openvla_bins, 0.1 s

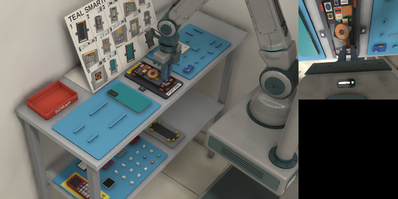R 62 -93 1682, -3 73 69, 62 -52 58, 12. Base. Camera 1134, 4 -72 -69

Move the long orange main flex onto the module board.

131 120 133 128 128 128 17 128 128 128
